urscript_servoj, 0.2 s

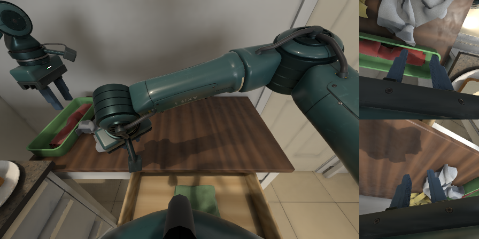R joints 104 -4 -97 103 -105 75 72, 378 144 957, 40 20 -89, -60 79 -9, 29. L joints 107 61 -92 90 98 -102 -60, 476 361 1030, 1 0 -100, -100 0 -1, 39. Torso joints 345. Base. Head 0 42. Camera 113 0 1280, 74 0 -67, 0 -100 0
servoj([1.8208, -0.0622, -1.6947, 1.7979, -1.8288, 1.3048, 1.2617]) # right
rq_move(189) # right
servoj([1.8699, 1.0631, -1.6085, 1.5762, 1.7132, -1.7832, -1.0441]) # left
rq_move(164) # left
set_torso([0.345])
set_base([0.000, 0.000, 0.0000])
set_head([0.0002, 0.7318])

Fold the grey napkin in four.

servoj([1.7931, -0.1732, -1.7218, 1.7362, -1.9378, 1.2940, 1.4407]) # right
servoj([1.9114, 1.0715, -1.6586, 1.5410, 1.7207, -1.7769, -1.0914]) # left
set_torso([0.344])
